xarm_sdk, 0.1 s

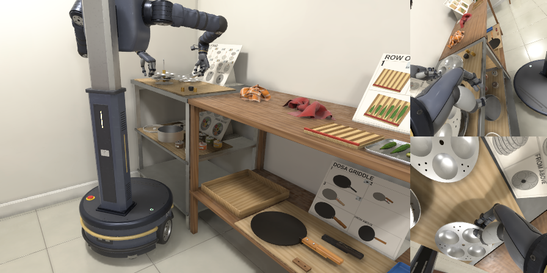R 472 -263 939, -77 28 -58, 46 -40 -79, 0, tips 14 41 123, 23 52 126, 3 53 123, -10 42 56, -22 41 51. L 328 0 937, 0 0 -100, 23 97 0, 21, tips 15 -28 124, 24 -65 126, 7 -65 126, -9 -40 66, -21 -39 60. Base. Camera -1332 -841 1168, 91 26 -33, 28 -96 2
right.set_servo_cartesian([471.7, -263.0, 938.9, -126.1, 10.4, 62.6])
right.set_gripper_position(0)
right.move_thumb(14.4, 40.6, 123.4)
right.move_index(23.4, 52.1, 125.6)
right.move_middle(3.0, 52.6, 123.0)
right.move_ring(-9.7, 41.7, 56.2)
right.move_little(-21.7, 41.0, 50.8)
left.set_servo_cartesian([328.4, -0.1, 937.1, -179.7, 0.1, 166.9])
left.set_gripper_position(190)
left.move_thumb(15.5, -28.4, 123.9)
left.move_index(23.8, -64.9, 125.6)
left.move_middle(6.6, -64.7, 125.6)
left.move_ring(-9.4, -40.0, 66.2)
left.move_little(-21.2, -39.2, 59.5)
base.move(0.0, 0.0, 0.0)

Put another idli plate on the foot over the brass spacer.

right.set_servo_cartesian([481.7, -240.1, 973.0, -123.2, 7.4, 59.2])
right.set_gripper_position(4)
right.move_thumb(20.0, 75.1, 103.6)
right.move_index(18.2, 30.9, 114.5)
right.move_middle(5.3, 40.1, 116.1)
right.move_ring(-10.2, 42.6, 55.7)
right.move_little(-21.4, 41.0, 50.7)
left.set_servo_cartesian([329.0, 0.5, 937.0, -179.8, -0.2, 166.8])
left.set_gripper_position(194)
left.move_thumb(15.5, -28.5, 123.9)
left.move_index(23.3, -64.9, 125.2)
left.move_middle(6.2, -65.0, 125.7)
left.move_little(-21.0, -39.3, 59.6)
